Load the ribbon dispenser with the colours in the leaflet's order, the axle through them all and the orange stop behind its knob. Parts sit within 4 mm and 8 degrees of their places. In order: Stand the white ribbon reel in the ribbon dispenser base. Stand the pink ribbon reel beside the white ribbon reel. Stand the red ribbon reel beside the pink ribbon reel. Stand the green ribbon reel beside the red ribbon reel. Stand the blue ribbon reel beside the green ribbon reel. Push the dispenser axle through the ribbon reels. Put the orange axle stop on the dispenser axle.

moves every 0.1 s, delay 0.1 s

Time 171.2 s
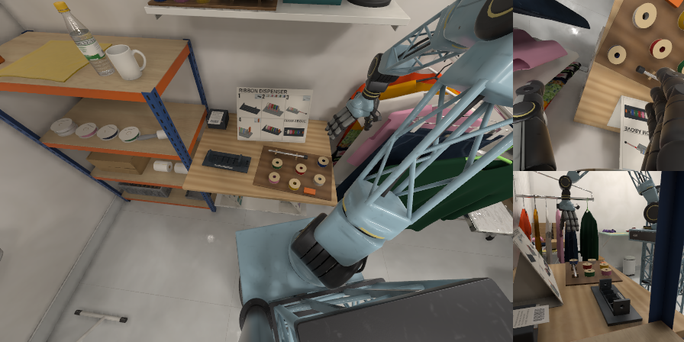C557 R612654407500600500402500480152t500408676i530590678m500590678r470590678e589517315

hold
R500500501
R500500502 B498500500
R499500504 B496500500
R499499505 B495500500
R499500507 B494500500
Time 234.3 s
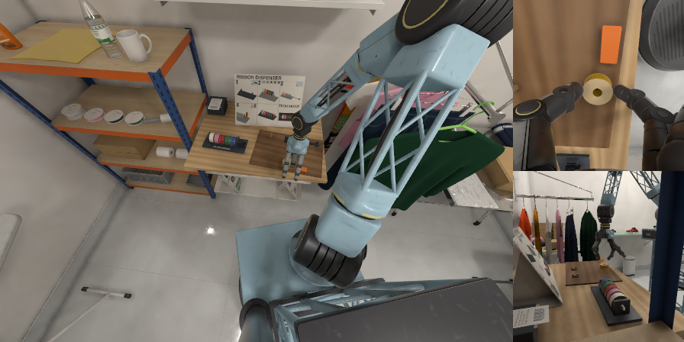C557 R555698395500600503477503403043t500466676i530625656m500532678r470624657e583529341

R524502487
R512501494
hold
hold
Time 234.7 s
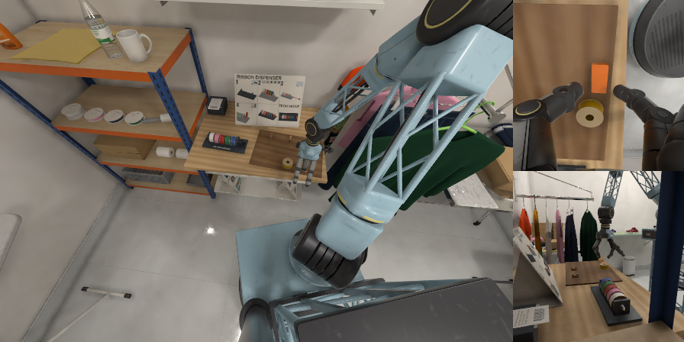C557 R566699389500600503476503403043t500466676i530625657m500532678r470624657e587527337

hold
hold
R499509500
R498518501500501500500
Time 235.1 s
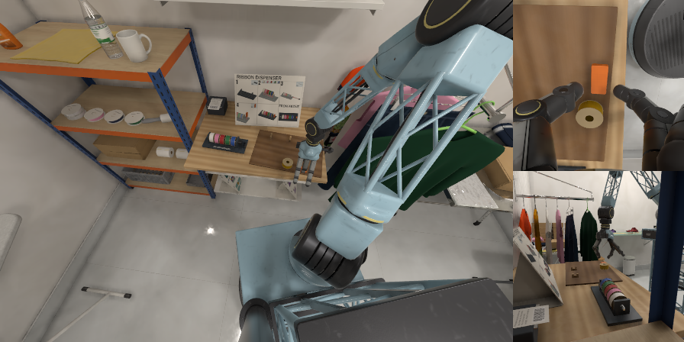C557 R566699389501600503476503403043t500466676i530625657m500532678r470624657e587527337

R497520502
R499517501t500501500m500498500
R500512500500500500500t500505500m500494500
R500508500t500508500m500491500
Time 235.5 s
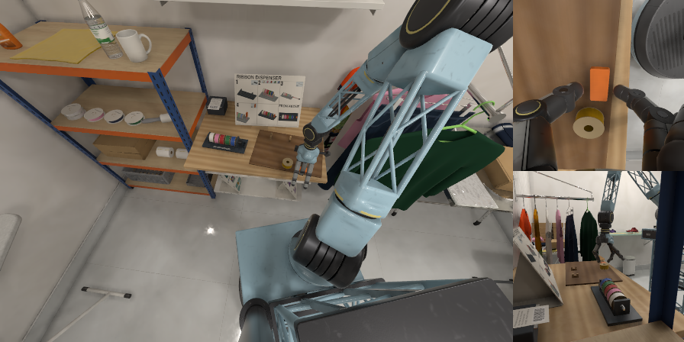C557 R566707390501600503475503403043t500466676i530625657m500532678r470624657e586532344

R500504500t500511500m500489500
Rt500506500m500494500
Rt500504500m500500499
R500501501t500501500m500496499
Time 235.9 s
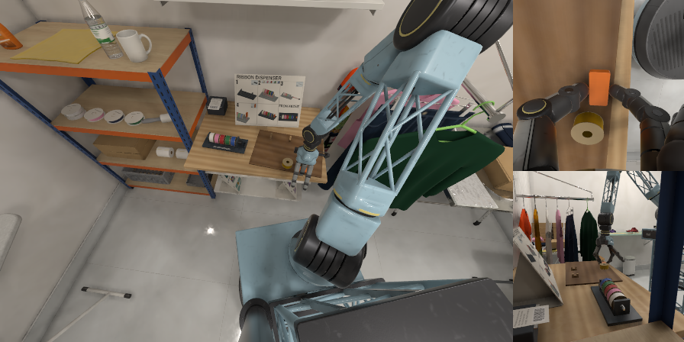C557 R566709390501600502475502403028t500474676i530625657m500526679r470624657e585533346

R500499501t500504499i500497503m500490497r500498502
R500487500t500507498i500493506m500484495r500493506
R499476503t500509497i500493506m500481494
R495474517500504500500i500492506m500484495r500492506
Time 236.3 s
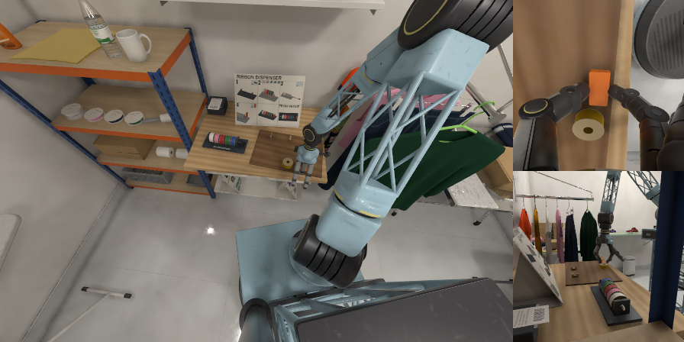C557 R566706390501600503475503403025t500475676i530621660m500523678r470621660e586532344

R490480535500508500500t500510497i500492506r500492506
R487488549499510500500i500492506r500492506
R485493554500511500500i500492505r500492505
R484495557500512500500i500492505r500492505
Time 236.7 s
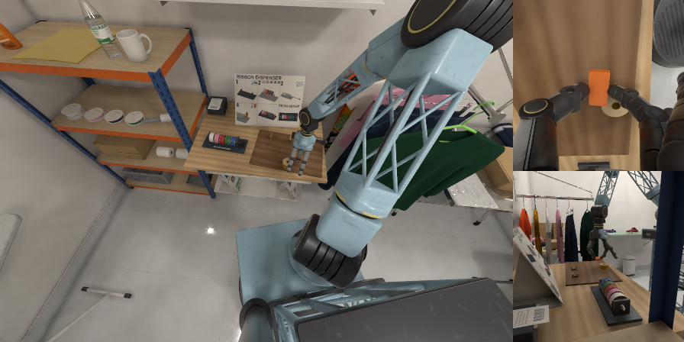C557 R560698409501600502462502408025t500475676i530611668m500523678r470611668e585533346

R483496557501512500500i500492505r500492505
R484496557501511500500i500492505r500492505
R485496555501511500500i500492504r500492504
R486496552501511500500
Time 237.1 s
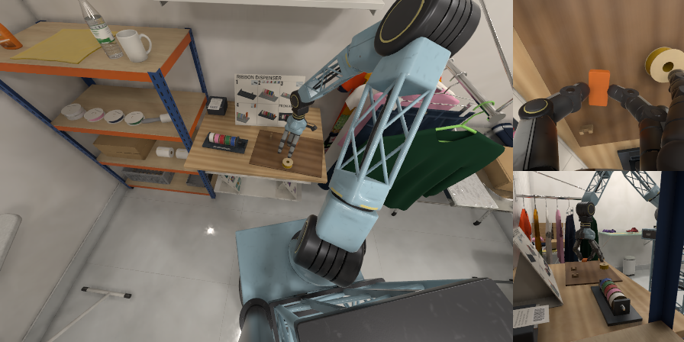C557 R554696430502600502448502415025t500475676i530603673m500523678r470602673e583540355

R487496546501510500500
R490497535501507500500i500496502r500496502
R493498524501505500500
R497498513
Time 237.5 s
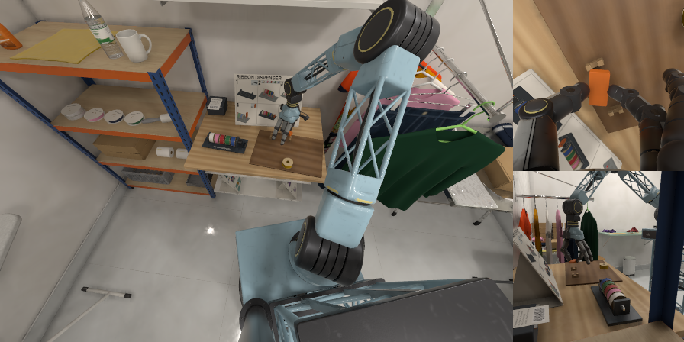C557 R549695448502600501437502422025t500475676i530597675m500523678r470597676e579548364

hold
hold
hold
R508507493
